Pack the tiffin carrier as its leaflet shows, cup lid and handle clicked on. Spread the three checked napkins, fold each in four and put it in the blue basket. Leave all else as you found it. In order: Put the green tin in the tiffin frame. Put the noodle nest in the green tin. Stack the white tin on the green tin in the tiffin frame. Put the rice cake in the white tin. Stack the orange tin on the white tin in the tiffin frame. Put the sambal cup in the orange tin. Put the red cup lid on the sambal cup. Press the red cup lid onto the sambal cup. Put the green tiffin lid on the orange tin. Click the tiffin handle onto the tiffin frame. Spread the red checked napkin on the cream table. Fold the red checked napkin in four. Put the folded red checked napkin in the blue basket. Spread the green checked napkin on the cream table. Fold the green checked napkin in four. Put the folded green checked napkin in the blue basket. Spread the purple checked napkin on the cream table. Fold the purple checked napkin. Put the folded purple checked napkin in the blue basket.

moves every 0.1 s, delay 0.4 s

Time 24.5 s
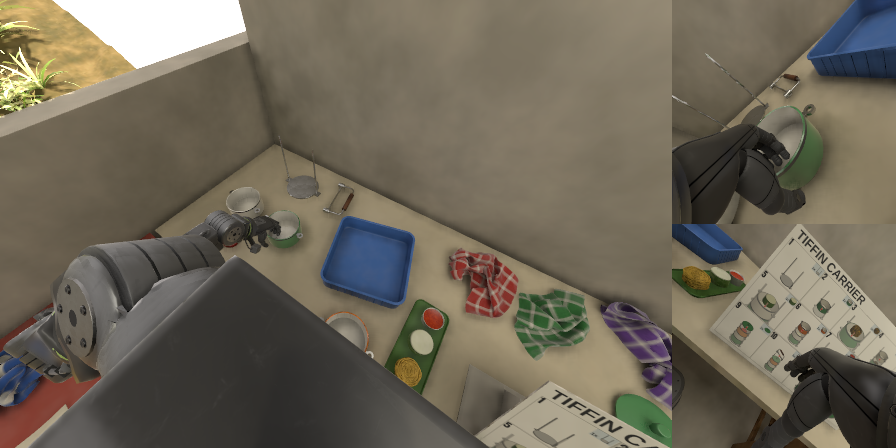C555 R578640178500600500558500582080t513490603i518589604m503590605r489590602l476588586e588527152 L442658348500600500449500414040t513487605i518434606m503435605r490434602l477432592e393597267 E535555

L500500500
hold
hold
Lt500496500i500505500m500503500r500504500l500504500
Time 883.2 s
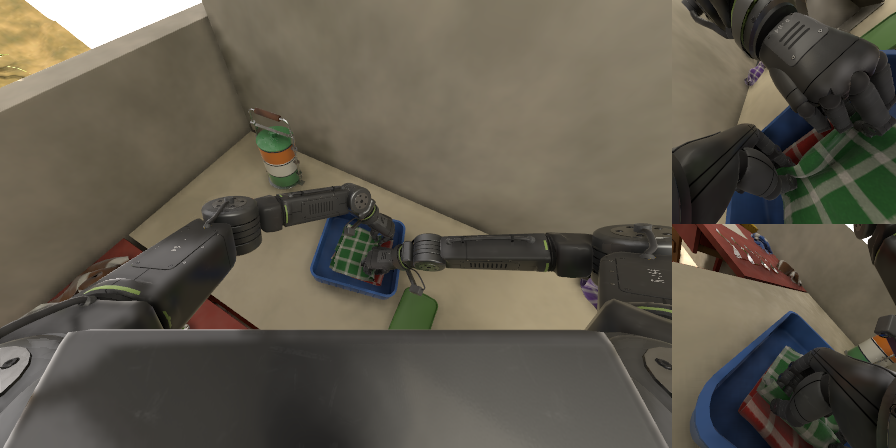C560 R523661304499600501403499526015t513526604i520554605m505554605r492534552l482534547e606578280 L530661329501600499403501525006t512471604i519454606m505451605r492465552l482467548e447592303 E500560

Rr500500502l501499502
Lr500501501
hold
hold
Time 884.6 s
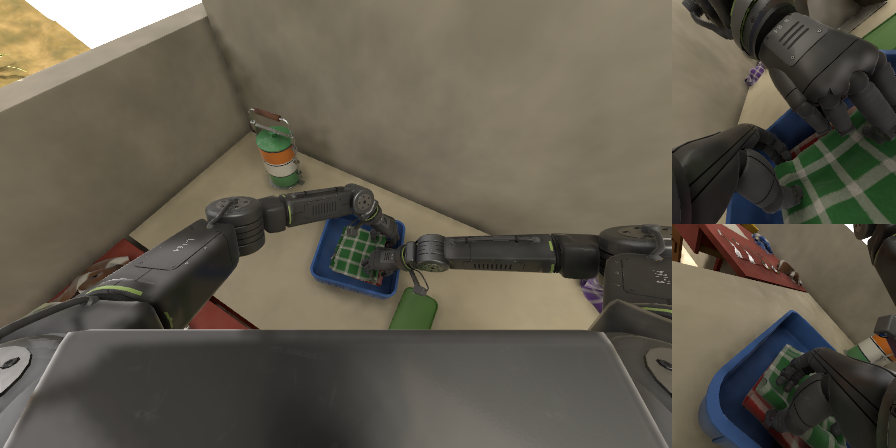C560 R524661304499600501403499526029t513518605i520560606m505560605r492534556l483533550e607577279 L531661329501600499403501526030t513482604i520439605m505439605r492466555l482467550e448592304 E500560

R496468503499504500500 L479464511500494500500
R495470505499505500500 L472465516500491500500
R495471506499505500500 L469466518500490500500
R495472507500505499500 L468466518500490501500e469478506
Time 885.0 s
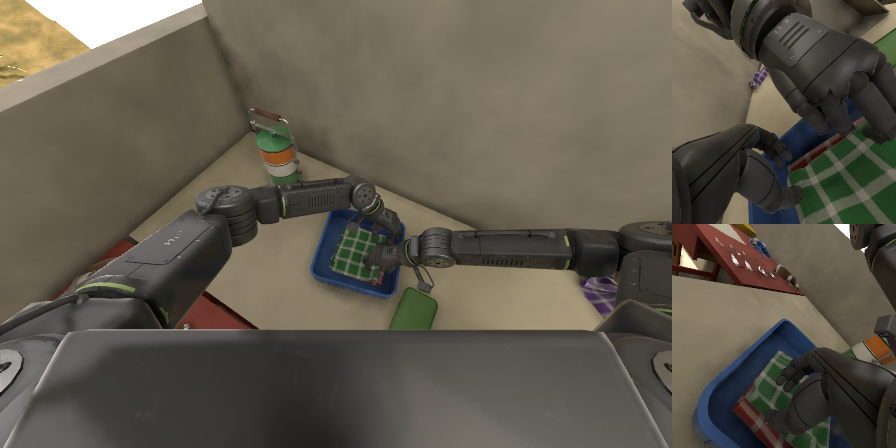C560 R524650304499600501403499526029t513518605i520560606m505560605r492534556l483533550e610571278 L531650329501600500403501525030t513482604i520439605m505439605r492466555l482467550e443585308 E500560

R496472507500506499500t500498500i500502500m500502500 L469467517500489501500t500504500i500496500m500497500e470479504
R505473510500510500500t500495500i500505500m500505500 L470471515500486500500t500505500i500495500m500496500e470480502
R516475514500514500500 L470475513500483500500
R524477517500516500500 L471479511500481500500
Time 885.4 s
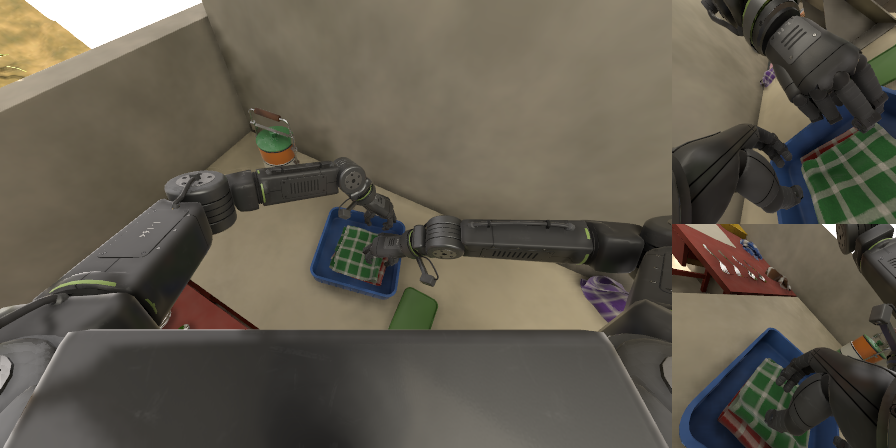C560 R523640306499600500405499531029t513518605i520560606m505560605r492534556l483533550e611568278 L522639334501600500401501515030t513482604i520439605m505439605r492466555l482467550e432579310 E500560

R527478518500517500500 L471480510500480500500
R528477519500518500500 L471481510500479500500
R528477519500518500500 L471481510499479500500
R528477519500518499500 L471481510499479500500
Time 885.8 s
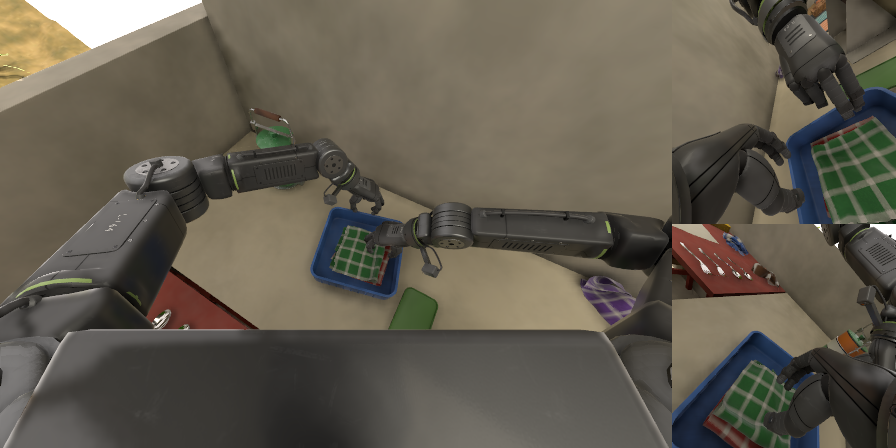C560 R526632309500600500410500543038t512514605i520565606m505565605r492534556l483533550e614564274 L512629340500600500400500499039t513486604i520435605m505435605r492466555l482467550e421573310 E500560

R529478518500518499500t500498500i500502500m500502500 L472481509500479500500t500503500i500497500m500497500
R533480514500518500500t500497500i500503500m500503500 L479483506500480500500
R538483510500519500500 L486486502500480500500
R542485507501519500500 L492487500500481500500e494492499
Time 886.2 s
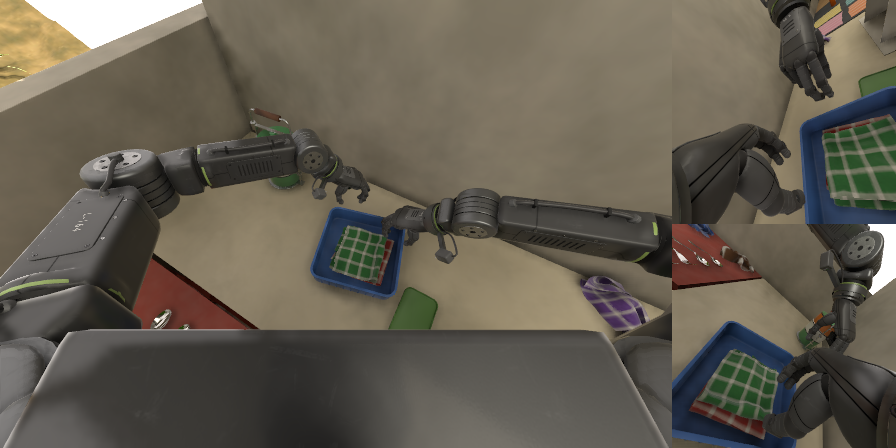C560 R535624316499600500420500560039t512513605i520565606m505565605r492534556l483533550e618559268 L503623344500600500403500475040t513487604i520434605m505435605r492466555l482467550e412569308 E500560

R544486505501520499500 L495488499500481500500
R544486505500520499500 L495488498500481500500
R544487505500520499500 L495489498500480500500
R544487506500519500500 L494489499500480500500
